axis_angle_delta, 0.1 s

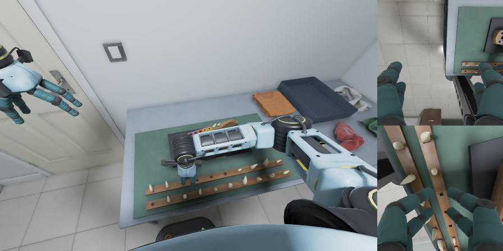R 326 -59 120, -1 -7 -100, 97 -23 0, 20, tips 18 -18 131, 19 18 131, -19 19 131, -19 -19 131. L 469 302 430, 0 0 -100, 0 -100 0, 112, tips 19 66 131, 19 -66 131, -19 -66 131, -19 66 131. Base. Head -12 52. Camera 127 -14 710, 60 -13 -79, -21 -98 0

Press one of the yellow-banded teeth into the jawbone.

right position: -0.5 1.5 -1.6; rotation: 0.00 0.01 1.00 12.5; gripper: 2.0; thumb: 0.0 0.0 0.0; index: 0.0 0.0 0.0; middle: 0.0 0.0 0.0; ring: 0.0 0.0 0.0
left position: 0.0 0.0 0.0; rotation: -0.74 -0.68 0.02 0.1
base: 0.0 0.0 0.0
